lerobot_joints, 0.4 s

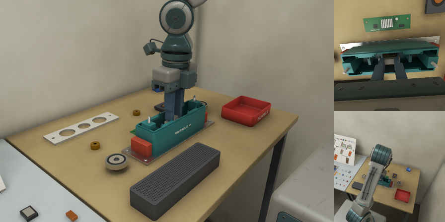R joints 14 33 29 121 -29 32 30, 480 75 862, 0 1 -100, 10 -99 -1, 21. Torso joints 512. Camera 69 514 1138, 64 -65 -41, -70 -71 2
{"j1.pos": 13.7, "j2.pos": 33.1, "j3.pos": 28.5, "j4.pos": 121.1, "j5.pos": -28.6, "j6.pos": 32.1, "j7.pos": 29.8, "grip.pos": 19, "t1.pos": 512.3}

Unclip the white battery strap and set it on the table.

{"j1.pos": 21.8, "j2.pos": 20.9, "j3.pos": 36.7, "j4.pos": 121.2, "j5.pos": -17.6, "j6.pos": 43.0, "j7.pos": 20.3, "grip.pos": 10, "t1.pos": 512.2}
